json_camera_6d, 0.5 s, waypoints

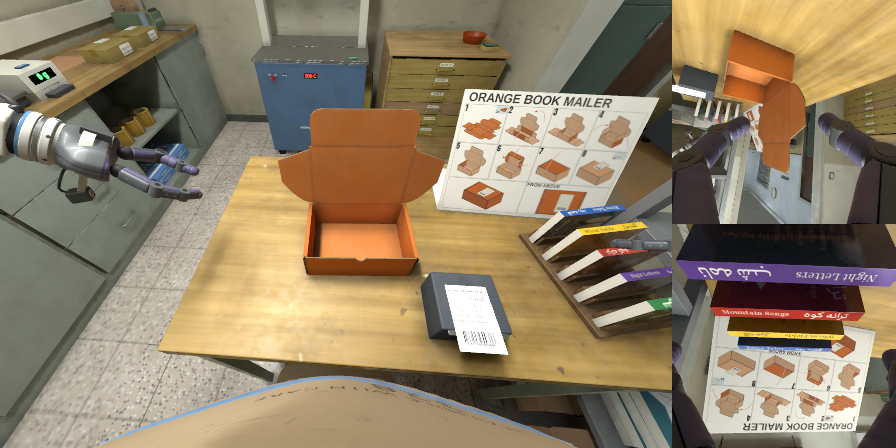R 580 25 415, -8 -3 100, -99 10 -8, 126, tips 0 -94 133, 0 93 134. L -250 -74 399, 72 19 67, -44 -61 65, 62, tips 0 39 146, 0 -39 147. Base. Head 0 52. Camera 1359, 0 -62 -79
{"right": {"position": [0.580, 0.025, 0.415], "rotation": [0.096, 0.995, 0.036, -0.992, 0.099, -0.077], "gripper": 0.126, "thumb": [0.000, -0.094, 0.133], "index": [0.000, 0.093, 0.134]}, "left": {"position": [-0.250, -0.074, 0.399], "rotation": [-0.536, 0.765, 0.358, -0.440, -0.614, 0.655], "gripper": 0.062, "thumb": [0.000, 0.039, 0.146], "index": [0.000, -0.039, 0.147]}, "base": [0.000, 0.000, 0.000], "head": [0.001, 0.901]}

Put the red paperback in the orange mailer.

{"right": {"position": [0.579, 0.051, 0.448], "rotation": [0.097, 0.995, 0.036, -0.992, 0.099, -0.077], "gripper": 0.126, "thumb": [0.000, -0.089, 0.136], "index": [0.000, 0.087, 0.137]}, "left": {"position": [-0.250, -0.074, 0.399], "rotation": [-0.534, 0.766, 0.358, -0.440, -0.614, 0.655], "gripper": 0.062, "thumb": [0.000, 0.040, 0.146], "index": [0.000, -0.039, 0.147]}, "base": [0.000, 0.000, -0.001], "head": [0.001, 0.901]}
